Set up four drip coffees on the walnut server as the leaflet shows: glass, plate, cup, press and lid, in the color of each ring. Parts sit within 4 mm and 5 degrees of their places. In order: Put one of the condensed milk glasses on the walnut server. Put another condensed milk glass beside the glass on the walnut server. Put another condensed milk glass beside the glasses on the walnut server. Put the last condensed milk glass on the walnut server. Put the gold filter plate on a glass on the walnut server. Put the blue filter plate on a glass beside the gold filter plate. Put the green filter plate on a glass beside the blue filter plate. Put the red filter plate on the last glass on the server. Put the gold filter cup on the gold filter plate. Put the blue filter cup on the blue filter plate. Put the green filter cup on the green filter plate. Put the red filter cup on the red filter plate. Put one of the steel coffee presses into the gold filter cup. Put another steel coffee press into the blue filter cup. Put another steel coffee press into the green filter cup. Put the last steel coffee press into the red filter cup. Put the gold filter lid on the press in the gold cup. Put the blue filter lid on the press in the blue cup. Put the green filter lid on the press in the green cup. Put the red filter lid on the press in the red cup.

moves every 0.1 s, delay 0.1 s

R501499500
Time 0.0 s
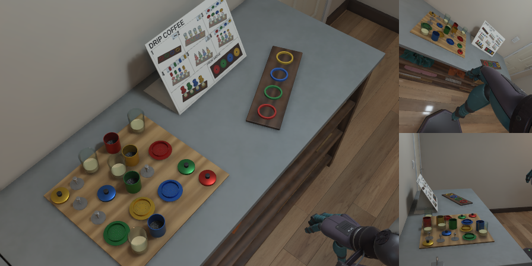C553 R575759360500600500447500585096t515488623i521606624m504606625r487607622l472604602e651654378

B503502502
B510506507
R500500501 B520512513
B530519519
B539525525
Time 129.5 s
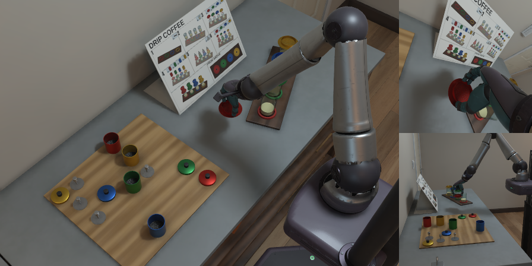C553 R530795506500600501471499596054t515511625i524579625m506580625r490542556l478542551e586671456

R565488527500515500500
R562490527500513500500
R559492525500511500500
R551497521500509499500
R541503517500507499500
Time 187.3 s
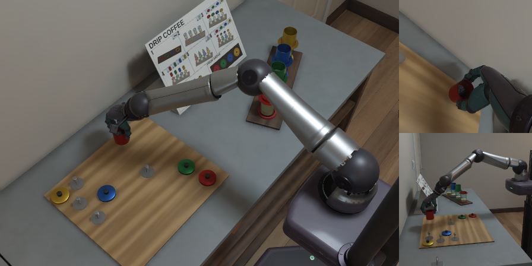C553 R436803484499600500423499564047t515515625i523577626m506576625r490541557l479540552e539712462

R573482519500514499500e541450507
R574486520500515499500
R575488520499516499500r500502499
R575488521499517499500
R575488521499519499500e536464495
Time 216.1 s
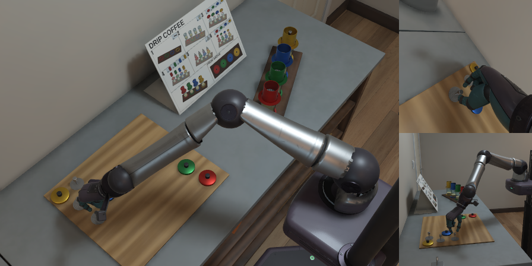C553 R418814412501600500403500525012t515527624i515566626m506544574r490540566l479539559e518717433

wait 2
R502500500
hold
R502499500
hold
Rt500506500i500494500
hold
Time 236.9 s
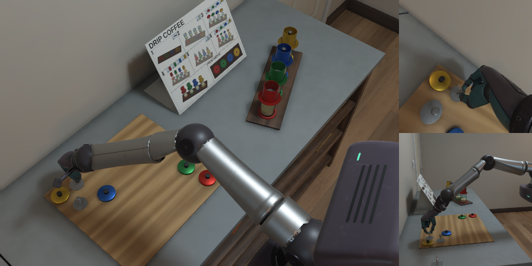C553 R396816443500600500424500565002t515534624i516557625m506544570r490540562l479539556e497723411

R501496499t501510497m500500497r500500497l500500498
R502491500i501489497m500500497r500501497l500500498
R507482503
R516472509500501500500m500500497r500501498l500501498
R530467516500503500500e525468513
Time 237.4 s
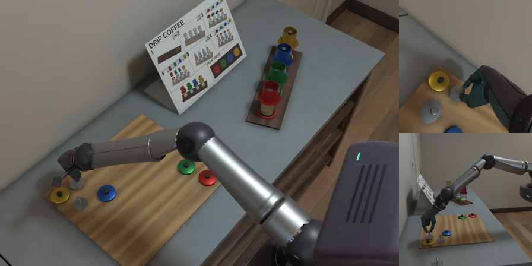C553 R397813443500600500424500565002t515534624i516557626m506544567r490541558l479540553e497722411

R544467524500504500500m500500497r500501498l500501498e533462516
R555471530500505500500e540461518
R561476534500506500500e542463516
R564481535500508500500m500501499r499502499l500501500e543467514
R565484536499508500500e542470512
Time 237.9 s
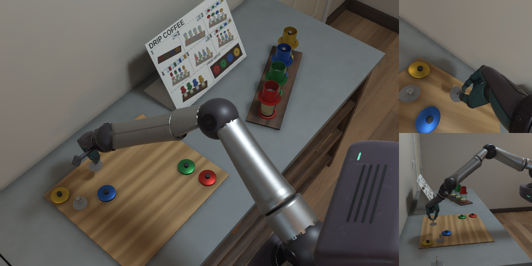C553 R418801456500600501429499570002t515534624i516557626m506544563r490542556l478541551e514704418

R566486536499509500500e541472509
R566487536499509500500e539475507
R566487536500510499500e539478506
R565487536500511499500e538481505
R566487536500511499500e537483504
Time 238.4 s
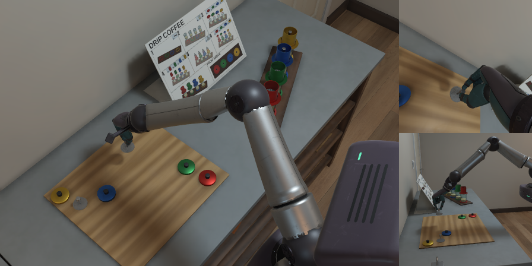C553 R444795471500600500439500579002t515534624i516557626m506545563r489543556l478542551e530693421

R565488536500511500500e537485503
R565487536500511500500e536486502
R565488535500512500500e536488502
R565487535500512500500
R565488535500512500500
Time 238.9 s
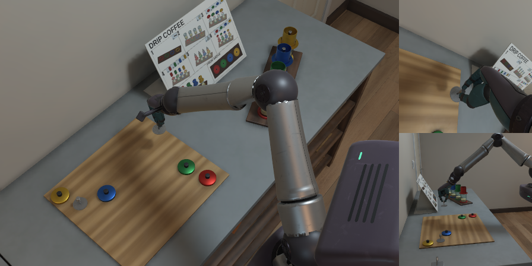C553 R470791486500600500452500588002t515534624i516557626m506545563r489543556l478542551e545687422

R565487536500512500500
R565487536500512500500
R565487536500512499500e535499501
R565487536500512499500e535501502
R565487535500512500500e534503502
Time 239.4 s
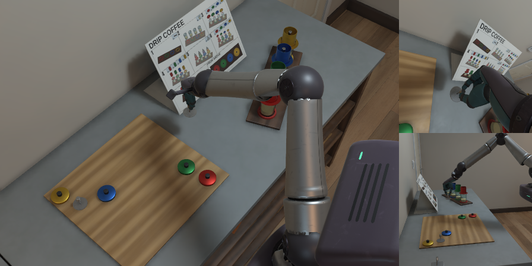C553 R493786499500600500466500594002t515534624i516557626m506545563r489543556l478542551e555685422

R565487535500512500500e532504502
R565487535500512500500e531506502
R565487535500511500500e530509503
R565487536500511500500e529511503
R565487535500511500500e528513504
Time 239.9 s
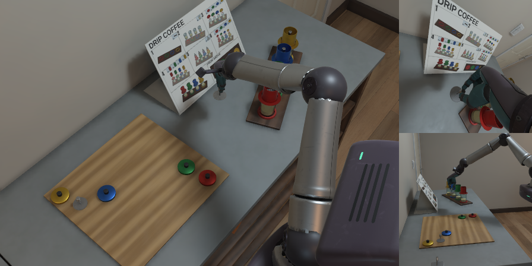C553 R522781516500600500483500599002t515534624i516557626m506545563r489543556l478542551e571688423

R564487535501510500500e527515505
R565487535501510500500
R565487535501509500500
R565488535500509500500
R563489534500508500500
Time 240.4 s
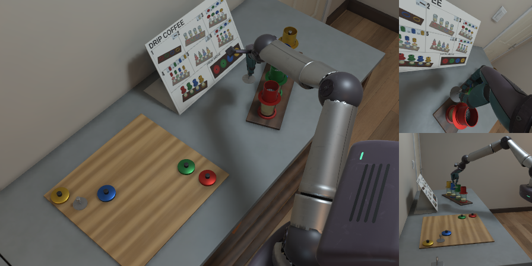C553 R547776531500600500497500600002t515534624i516557626m506545563r489543556l478542551e581695425

R560491532500507500500
R553493528501506500500e514528511
R545497523
R534500517501503499500
R523503511
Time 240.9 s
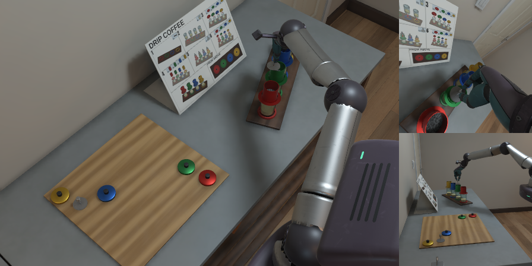C553 R568774543500600500505500600002t515534624i516557626m506545563r489543556l478542551e587705429

R513503506t502510497
R506502502500501500500
hold
hold
hold
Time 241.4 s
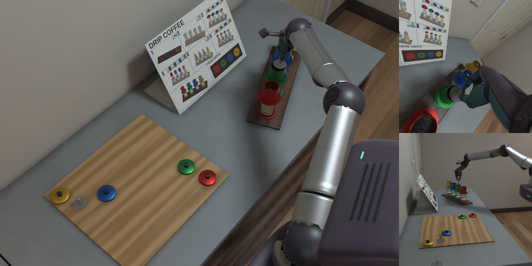C553 R571775545500600500506500600002t516534624i516557626m506545563r489543556l478542551e587708430

hold
hold
R499499498
R499499497
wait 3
R498500499
R497502500
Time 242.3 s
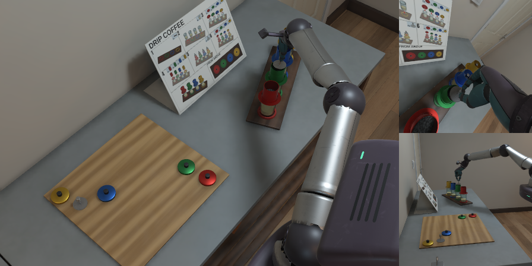C553 R571776544500600500506500600002t516534624i516557626m506545563r489543556l478542551e587708430

R497505500
R498507499
R499508498
R500508498
R500511498
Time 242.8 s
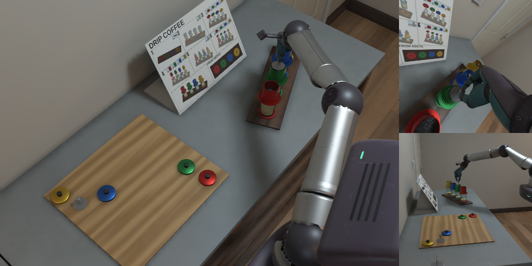C553 R570778545500600500506500600002t516534624i516557626m506545563r489543556l478542551e586709431

R501515499
R500519499
R500520499
R500517498
R500513498
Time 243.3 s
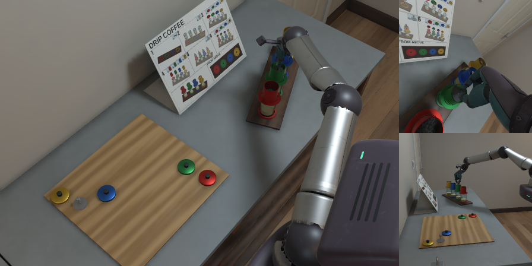C553 R570785545500600500506500600002t516534624i516557626m506545563r489543556l478542551e586712432

R501507498
hold
hold
hold
R500499499
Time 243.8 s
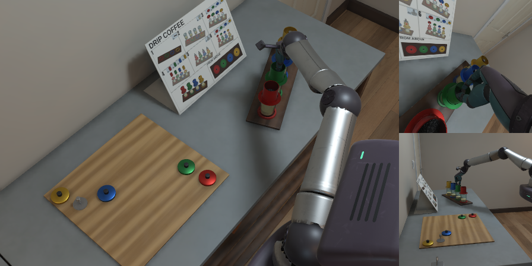C553 R570788545500600500506500600002t516534624i516557626m506545563r489543556l478542551e586713432

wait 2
Rt500505499i501494498
R500497498t500499500i500499500
R500495498t500498500i500502500
R500493498t500496500i499504500
hold
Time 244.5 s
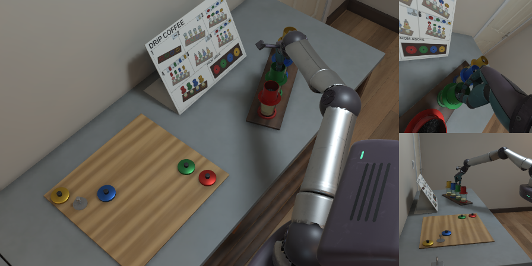C553 R570788545500600500506500600005t515531624i516559626m506545563r489543556l478542551e586713432

Rt500499500i499505500m500500501r500499501l500500501
Rt500501500i500503500m500499505r500498504l501498503
Rm500499504r500499503l501497504
Rl501498505
Rm500500502r500500502
